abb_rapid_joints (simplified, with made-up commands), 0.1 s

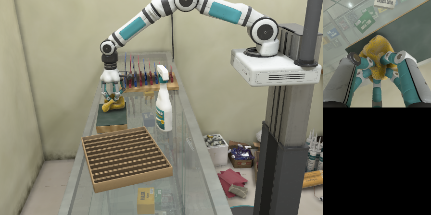R joints 8 61 64 1 54 -19, 737 -95 94, 0 1 -100, 99 17 1, 18, tips 0 -17 144, 21 -7 144, 11 15 143, -9 12 143, -14 -5 142. Torso joints 966. Base. Camera 587 1429 696, -5 -92 -40, -100 7 -2
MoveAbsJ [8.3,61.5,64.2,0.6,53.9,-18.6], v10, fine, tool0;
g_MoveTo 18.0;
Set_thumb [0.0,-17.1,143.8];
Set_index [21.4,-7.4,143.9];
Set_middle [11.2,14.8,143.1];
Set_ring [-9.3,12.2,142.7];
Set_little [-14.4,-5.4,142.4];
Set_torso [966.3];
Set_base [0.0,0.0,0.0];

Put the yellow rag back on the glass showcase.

MoveAbsJ [12.0,58.8,66.8,1.1,54.4,-22.6], v300, fine, tool0;
g_MoveTo 3.3;
Set_thumb [0.0,-3.6,136.3];
Set_index [-0.1,0.1,132.0];
Set_middle [-0.8,-1.7,131.6];
Set_ring [2.2,-3.3,131.2];
Set_little [3.1,1.1,131.4];
